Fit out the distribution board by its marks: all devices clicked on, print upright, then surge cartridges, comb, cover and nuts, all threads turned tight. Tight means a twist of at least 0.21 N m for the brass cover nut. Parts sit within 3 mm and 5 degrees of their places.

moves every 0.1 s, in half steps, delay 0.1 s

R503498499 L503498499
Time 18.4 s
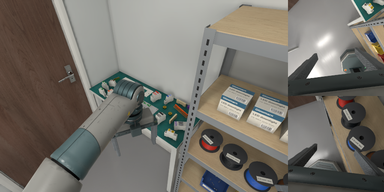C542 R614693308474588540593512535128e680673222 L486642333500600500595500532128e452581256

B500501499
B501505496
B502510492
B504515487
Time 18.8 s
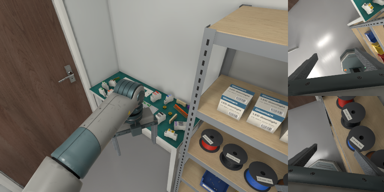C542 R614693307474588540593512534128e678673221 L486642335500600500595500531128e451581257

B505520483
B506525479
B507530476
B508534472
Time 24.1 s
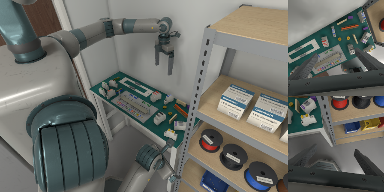C542 R521693340535588533551512415128e449673261 L524643471500600500548500413128e442581491

L436534534500494500500
L404558552500490500500
L375588567500488500500
L359608575500488500500
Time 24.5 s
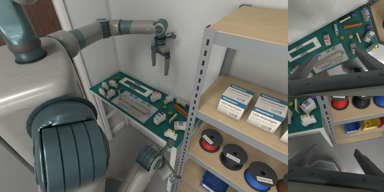C542 R521693340535588533551512415128e449673261 L514648476500600500551500414128e428584494

L350622581500488500500
L348626582500488500460
L348628582500486500460
L348628582502486501460
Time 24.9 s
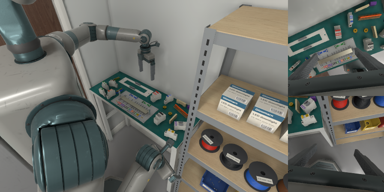C542 R521693340535588533551512415128e449673261 L495665488500600499556500417113e411588496

L346628581502486501460
L346628581502486501460
L346628581500486500482
L348626582500486500500
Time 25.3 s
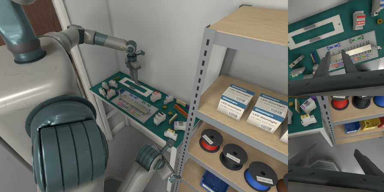C542 R521693340535588533551512415128e449673261 L471686501500600499562500422036e391590495

L353622580503488499500
L364610573503490499500
L393586558503492499500
L423560542502494501500e489506496
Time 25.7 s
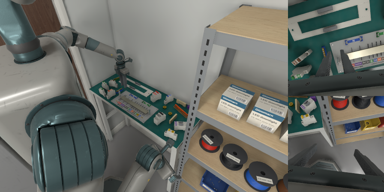C542 R521693340535588533551512415128e449673261 L446708515500600499568499427030e379591492

L456534522502496501500
hold
hold
hold
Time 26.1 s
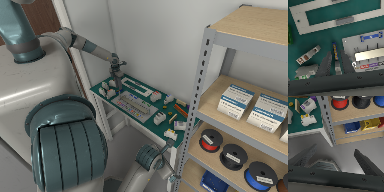C542 R521693340535588533551512415128e449673261 L438714519500600500570500428030e379592492

hold
L499498497
hold
hold
L500496496
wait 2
L500496496
hold
